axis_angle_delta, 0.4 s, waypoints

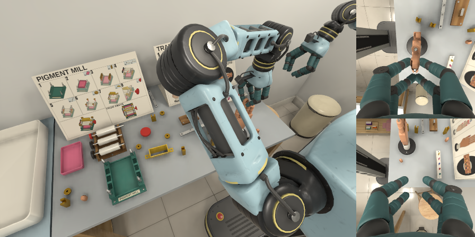R 403 -242 237, 1 50 -87, 100 -2 0, 26, tips 18 -21 131, 19 21 131, -19 21 131, -19 -21 131. L 356 1 225, -4 2 -100, 100 2 -4, 10, tips 19 12 130, 19 -14 130, -19 -5 130, -19 5 130. Base. Camera 60 401 676, 57 -23 -79, -41 -91 -3

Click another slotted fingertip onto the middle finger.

right position: 0.1 0.1 0.0; rotation: -0.80 0.59 0.05 0.1; gripper: 2.6; thumb: 0.0 0.0 0.0; index: 0.0 0.0 0.0; middle: 0.0 0.0 0.0; ring: 0.0 0.0 0.0
left position: 0.0 0.0 0.6; rotation: -0.57 0.20 -0.80 0.8; gripper: 0.0; thumb: 0.0 -1.8 -0.8; index: 0.0 3.2 -1.9; middle: 0.0 2.7 -1.8; ring: 0.0 -2.7 -1.8
base: 0.0 -0.1 0.0
